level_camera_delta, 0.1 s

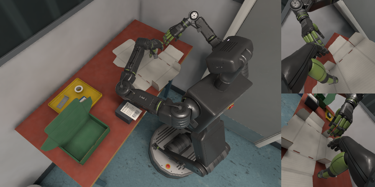R 251 923 988, -25 97 4, -80 -18 -58, 85, tips 15 -3 124, 21 96 126, 4 97 125, -12 96 122, -28 98 106. L 133 917 875, 4 97 24, -78 18 -59, 82, tips 15 0 125, 21 -96 126, 4 -97 126, -12 -97 122, -28 -96 107. Base. Camera 1969, 3 86 51, 100 -3 0

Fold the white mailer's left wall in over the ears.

R459518519505497492481t500512500i500489500m500488500r500489500l501491503 L530510496503496508484t500490500i500509500m500511500r500512500l501511503 B500500500
